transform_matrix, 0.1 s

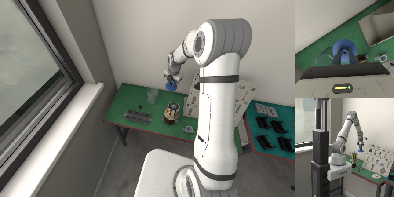R 600 191 936, 12 -4 -99, -36 -93 -1, 21. Base. Camera -5 173 1547, 58 18 -80, 30 -95 0
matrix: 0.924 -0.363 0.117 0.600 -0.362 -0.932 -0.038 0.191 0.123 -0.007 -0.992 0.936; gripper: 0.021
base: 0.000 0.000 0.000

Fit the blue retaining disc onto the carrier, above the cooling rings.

matrix: 0.925 -0.364 0.112 0.561 -0.362 -0.931 -0.040 0.181 0.119 -0.003 -0.993 0.975; gripper: 0.000
